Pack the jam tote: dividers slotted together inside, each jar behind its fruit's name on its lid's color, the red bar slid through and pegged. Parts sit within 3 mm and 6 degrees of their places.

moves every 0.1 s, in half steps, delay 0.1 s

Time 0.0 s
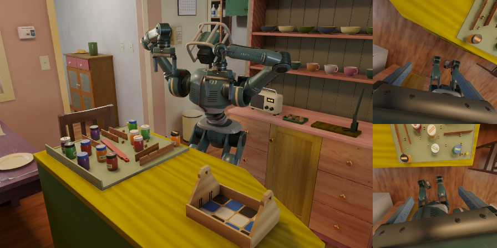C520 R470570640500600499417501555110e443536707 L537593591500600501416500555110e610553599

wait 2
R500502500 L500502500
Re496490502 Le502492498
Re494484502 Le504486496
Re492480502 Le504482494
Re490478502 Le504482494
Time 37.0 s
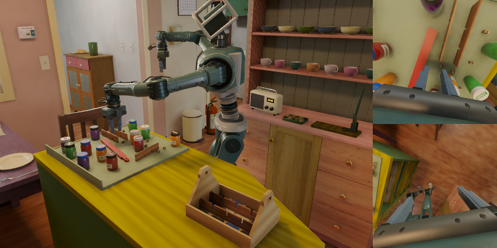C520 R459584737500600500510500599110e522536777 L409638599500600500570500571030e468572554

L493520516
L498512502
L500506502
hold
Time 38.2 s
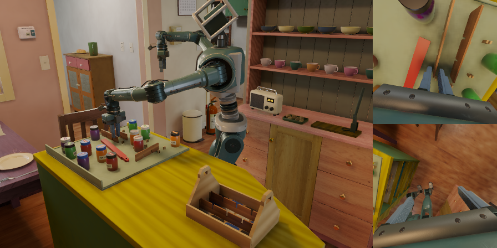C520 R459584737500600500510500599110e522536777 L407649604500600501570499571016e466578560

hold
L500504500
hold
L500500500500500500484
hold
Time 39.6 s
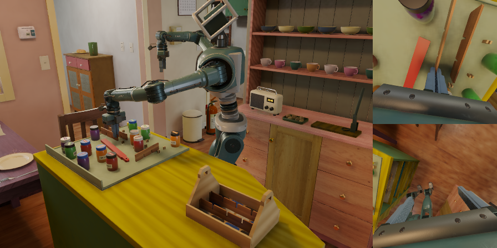C520 R459584737500600500510500599110e522536777 L407643604500600501570499572002e466574558

L520414459500490500500
L532422439500484500500
L541438422500480500500
L549458410500476498500
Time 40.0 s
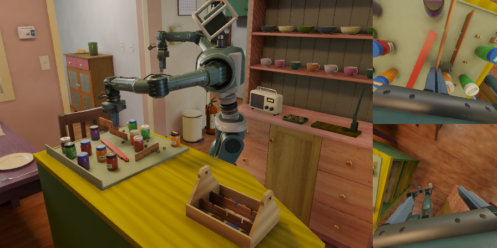C520 R459584737500600500510500600110e522536777 L412627594499600501563500578002e473567546

L552474406500476498500e567484427
L554482404500474500500e573488431
L554486404500474500500e576492437
L556490404500474498500e578496445
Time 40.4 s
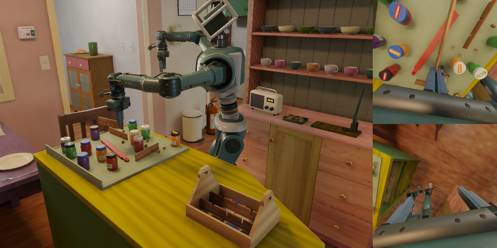C520 R459584737500600500510500600110e522536777 L423621575499600501548500588002e488565531

L556488406500474498500e580496451
L559488408500474500500e582496457
L563486408500474500500
L565486409500474500500
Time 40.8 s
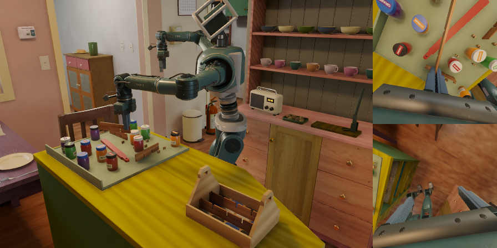C520 R459584737500600500510500599110e522536777 L434619558499600501533499594002e501564524

L567486411500474500500
L571486413500474498500
L573484415500474498500
L573484417498474498500
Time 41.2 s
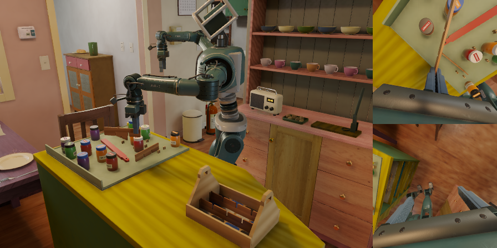C520 R459584737500600500510500599110e522536777 L447616539499600501515499599002e520564518

L575484419498474500500e586504493
L579484421500474500500e584506499
L581486423500474500500e582506505
L581486425500474500500e576504511
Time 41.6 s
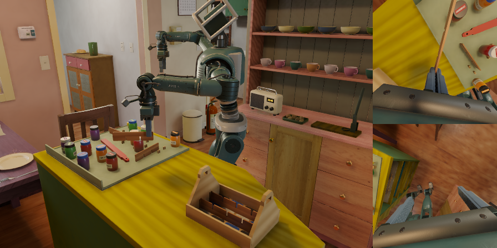C520 R459584737500600500510500599110e522536777 L463613523499600501496499600002e538564517

L581486427500474500500e573506513
L585484429500474498500e571506515
L587486433500476498500
L590486435500474498500
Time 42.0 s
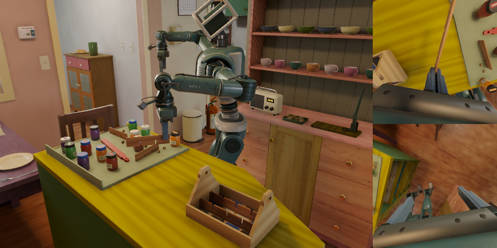C520 R459584737500600500510500599110e522536777 L482610505499600501475499597002e558566521

L590486439500474500500
L592488438498474500500
Re500500500 L592488440498474500500e553480526
L592488440500474500500
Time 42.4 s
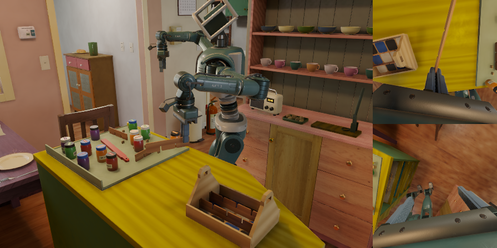C520 R459584737500600500510500599110e522536777 L499607494499600501460499592002e567565524

L594492442500474500500
L594506444500474498500
L592522446500474498500
L580546453500476500500
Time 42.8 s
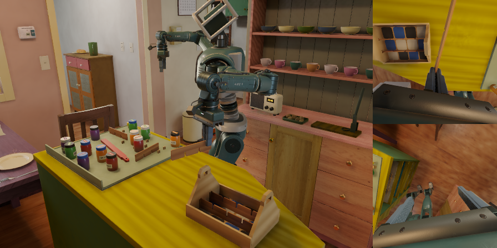C520 R459584737500600500510500599110e522536777 L521607480499600501441499581002e577562530

L567570459498476500500
Re500498500 L547590470498480498500e510536508
L529598481500484500500
L514592491500490500500
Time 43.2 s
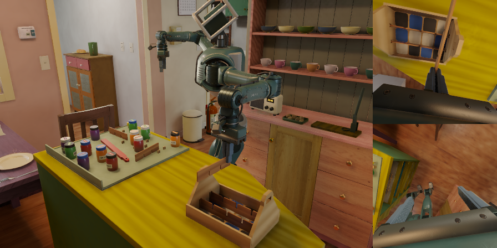C520 R459584737500600500510500599110e522536777 L533620473499600500430499571002e580566532

L506578496
L500552500
L498532500
L500514500
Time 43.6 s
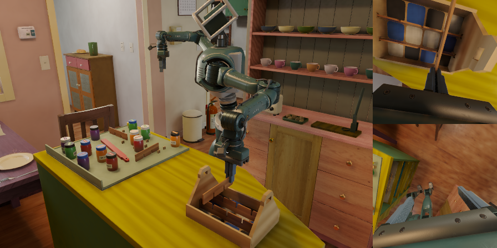C520 R459584737500600500510500599110e522536777 L534636472499600501427499568002e579572532

L500506500
hold
hold
hold
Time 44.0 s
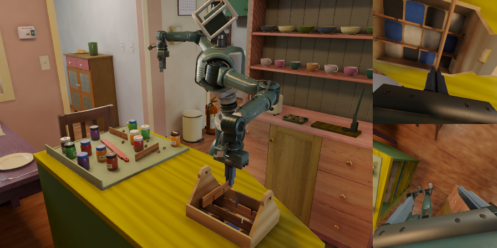C520 R459584737500600500510500599110e522536777 L534638472499600500427499568002e579573532

L500506500500498500500
L500514500
L498522500
L498526500
L500522500
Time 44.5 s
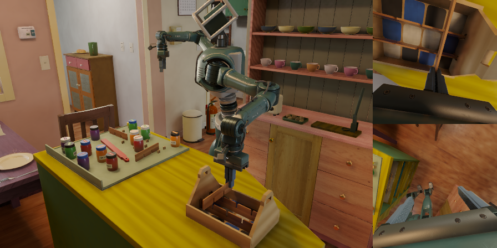C520 R459584737500600500510500599110e522536777 L534642472499600500426499568002e578574532

L500516500
hold
hold
hold
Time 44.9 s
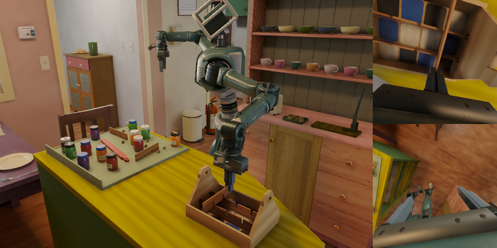C520 R459584738500600500510500599110e522536777 L534644472498600500426499568002e578575532

L500502498500500500500
hold
hold
hold
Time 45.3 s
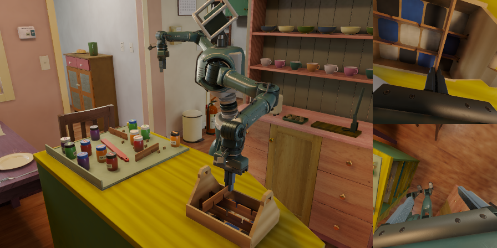C520 R459584738500600500510500599110e522536777 L534644472498600500426499568002e578575532

L500500500
hold
hold
hold
L500500500500500500513
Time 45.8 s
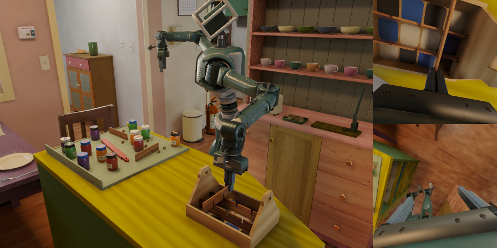C520 R459584737500600500510500599110e522536777 L534644472498600500426499568002e579575532

hold
hold
hold
hold
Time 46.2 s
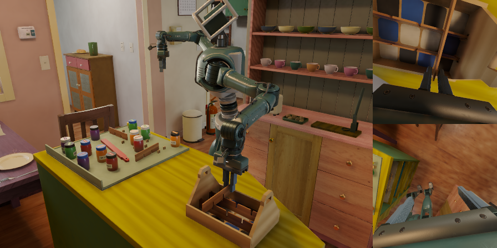C520 R459584737500600500510500599110e522536777 L534644472498600500426499568015e579575532

hold
L500494500
L500484500502500498500
L498466496
L490456488502500502485
L477462473504500504500
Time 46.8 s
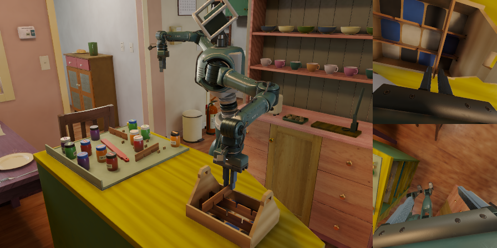C520 R459584737500600500510500599110e522536777 L534639471499600500426499568015e578573531

L466480461504500506500
L460494453506500506500
L462502453504500504500
L471510467502500504500
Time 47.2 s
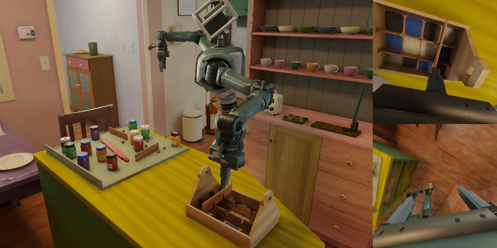C520 R459584737500600500510500600110e522536777 L527635463495600504426493567000e566572524

L483518481
L496520492500500500500
L500522496
L500522500
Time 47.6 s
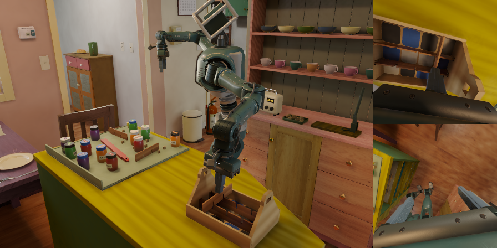C520 R459584737500600500510500599110e522536777 L524638459494600505427492567000e562574523

L500522500
L500524500
L500530498
L500530500
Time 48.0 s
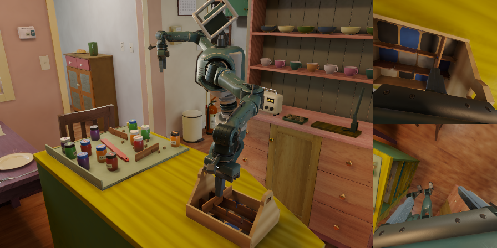C520 R459584738500600500510500599110e522536777 L524641459494600505426492567000e561575523

L500530500
L500528500
L502520502
L502518502
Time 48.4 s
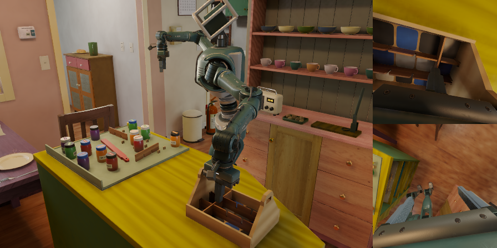C520 R459584738500600500510500600110e522536777 L524646459494600505426492567000e560577522

hold
hold
L502508502
L502494502502500500530
L502468502
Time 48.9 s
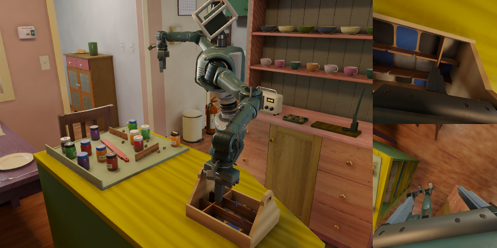C520 R459584737500600500510500599110e522536777 L524646459494600505426492567000e560576523

L502440502500500500500
L498414506
L494402510498498500500
L483400521
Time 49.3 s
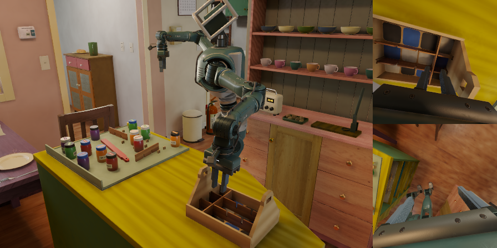C520 R459584737500600500510500599110e522536777 L523633460494600504426492567030e563572523

L471408535498498500500
L452432554496498502500e524490511
L441460568496496502500e522502511
L433486577496496502500
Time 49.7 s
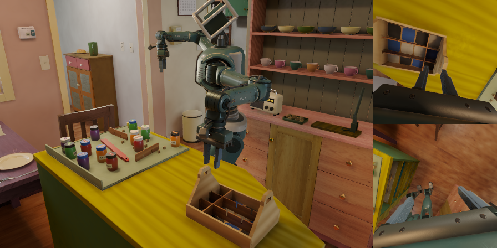C520 R459584737500600500510500599110e522536777 L515615471493600501425494566030e569567525

L431502581496496502500
L429510585496498502500
L431510585496498502500
L433512585496496502500
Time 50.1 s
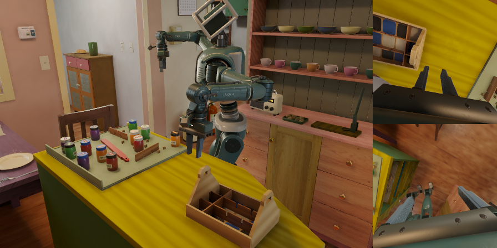C520 R459584737500600500510500599110e522536777 L500616488492600498424495565030e570568526

L433512585496496502500e486504493
L435512585496498502500e476510489
L437512586496498502500
L437510588496496502500
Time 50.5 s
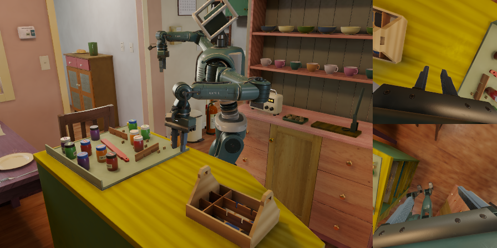C520 R459584737500600500510500600110e522536777 L489618504491599495423497563030e567568525

L439512590496496502500
L439510590496498502500
L441512592496498502500
L441510590496496502500e431498481
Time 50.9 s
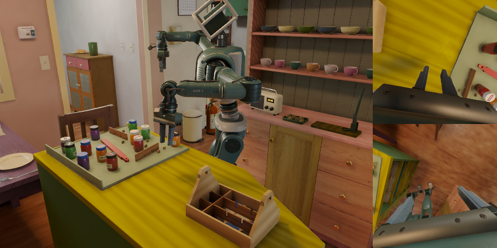C520 R459584737500600500510500599110e522536777 L476621523490599491421498561030e558567521

L443510592498496502500e423498483
L443508592496498502500e413496487
L446510594496498502500e404492492
L446512594496496504500
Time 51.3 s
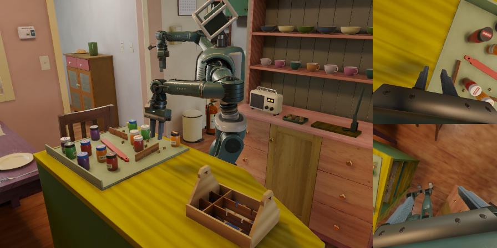C520 R459584737500600500510500600110e522536777 L465623542490599488420499560030e541566517

L448522594
L453540584498498502500
L463558569496498502500
L476568547
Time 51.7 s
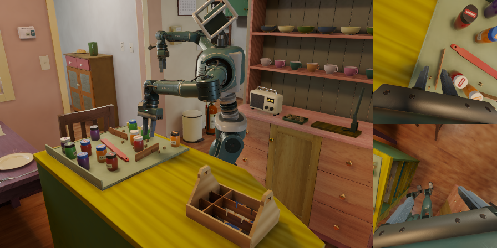C520 R459584737500600500510500599110e522536777 L455629560489598485419500558030e519565518

L487566527
L494550508
L498532502
L500514500
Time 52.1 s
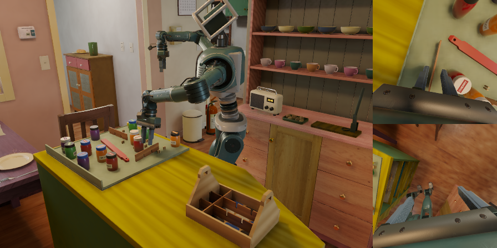C520 R459584737500600500510500600110e522536777 L452641565488598484418500558030e509567521

hold
L500500500
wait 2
L500508498500500498496
L500518498
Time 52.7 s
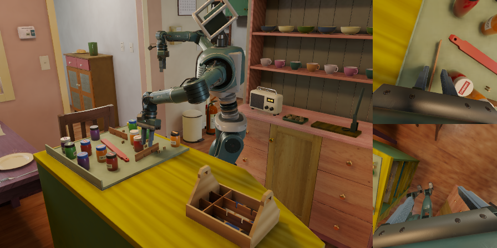C520 R459584737500600500510500599110e522536777 L452642565488598484418500558030e508567521

L500528500
L500534500500500500490
L500532500
L500524500
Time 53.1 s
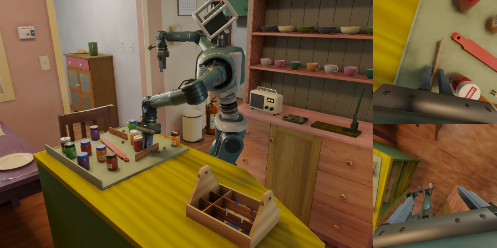C520 R459584737500600500510500599110e522536777 L452648565489598484418500558016e507568522

L500512500
hold
hold
L500500500500500500484
hold
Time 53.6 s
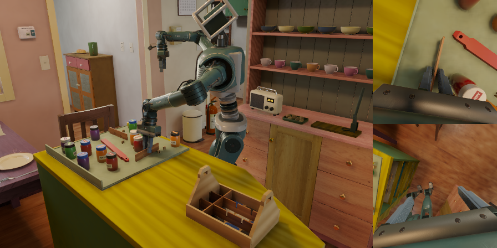C520 R459584737500600500510500599110e522536777 L452650565489598484418500558016e506569522

hold
hold
hold
hold
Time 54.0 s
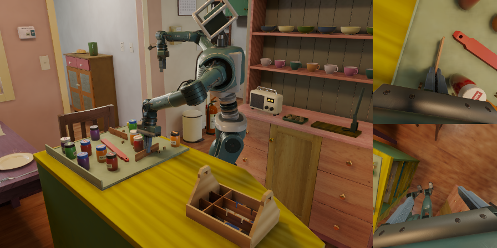C520 R459584737500600500510500599110e522536777 L452650565489598484418500558003e506569522

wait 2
L500490500
L502478500
L504460492
L511446480
L524442453
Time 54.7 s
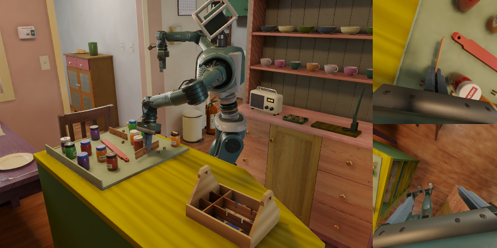C520 R459584737500600500510500599110e522536777 L453646564489598484418500558003e508568521

L539448428
L549458414
L553468410500502500500e614496492
L553474408e610500498
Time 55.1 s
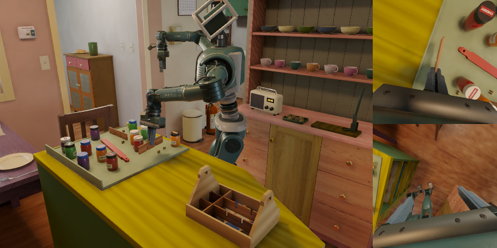C520 R459584737500600500510500600110e522536777 L460635551489598485418500558003e526565517

Re500502502 L553476408500502500500e606504506
L554476406498502500500e599502512
L557476408498504498500e591502517
L557476410
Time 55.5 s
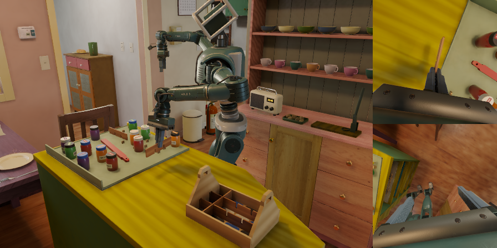C520 R459584737500600500510500600110e522536777 L471630532487598485419499559003e548565518

L557474410500502500500
L559472410500502500500
L559470414e557502524
L559470416500504498500e549504522
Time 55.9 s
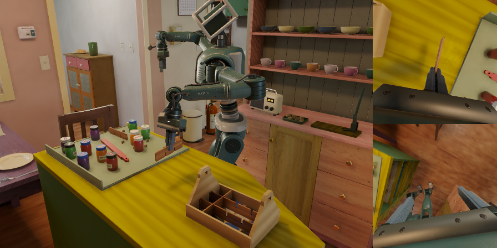C520 R459584737500600500510500599110e522536777 L484624511487598485421499561003e567565524

L561472416e541502520
L563470414500502500500e539498521
L563470418498502500500e529502517
L563470420498504500500
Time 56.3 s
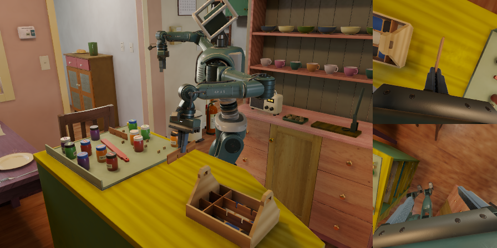C520 R459584737500600500510500600110e522536777 L496618494487598485422499562003e575565528

L565472419
L567472419500502500500
L567472419500502500500
L569474421
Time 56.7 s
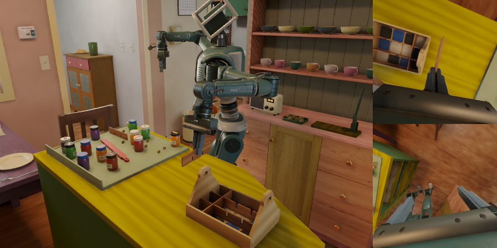C520 R459584737500600500510500599110e522536778 L510612477486598485423499564003e577564530

L569478423500502500500
L569488423500504500500
L569504425
L560538436498502498500
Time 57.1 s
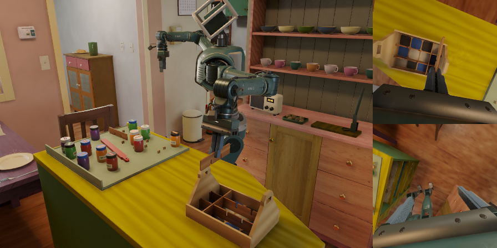C520 R459584737500600500510500599110e522536778 L522608462485598486424498565003e576563529

L544570450498502498500
L529594465
L515600479498502500500
L506590490498502500500
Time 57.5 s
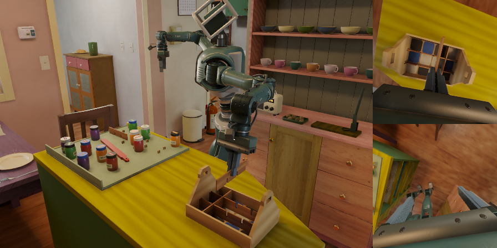C520 R459584737500600500510500599110e522536778 L532620451485598486425499567003e572568527

L502574498
L500552500
L500532500
L500514500
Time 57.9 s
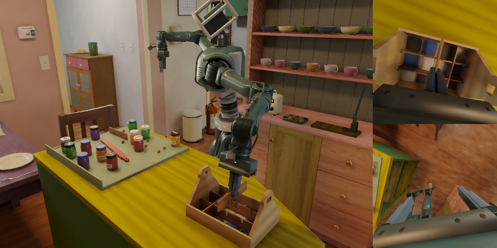C520 R459584737500600500510500599110e522536778 L533637450485598485426499567003e570575527

hold
hold
hold
L498508500
L498518500500502500500
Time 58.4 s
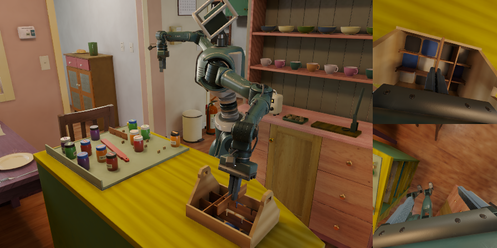C520 R459584737500600500510500599110e522536778 L533638450485598485426499567003e570575527

L498526500
L500530500
L500530500
L500526500
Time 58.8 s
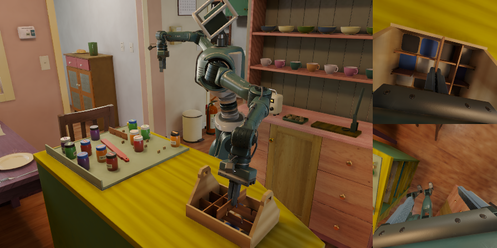C520 R459584738500600500510500600110e522536777 L533644450485598485427499568003e569578527

L500530500
L500532500
L500534500
L500534500
